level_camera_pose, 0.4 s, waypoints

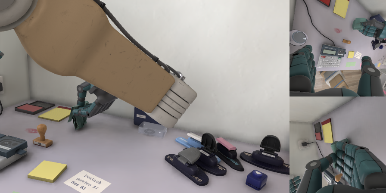R -211 324 881, -63 71 31, 63 70 -32, 0, tips 0 -15 179, 43 6 183, 14 6 183, -14 6 183, -43 6 183. L -529 156 736, 42 90 4, 91 -42 -2, 156, tips 0 97 180, 43 -93 183, 14 -93 183, -14 -93 183, -43 -93 183. Camera 426, 2 29 96, 100 -7 0
R447581470437571531563570468000t500500500i500500500m500500500r500500500l500500500 L368539434542590504591458498156t500500500i500500500m500500500r500500500l500500500

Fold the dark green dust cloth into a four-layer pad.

R455588466437571531563570468000t500526486i500489495m500489495r500489495l500489495
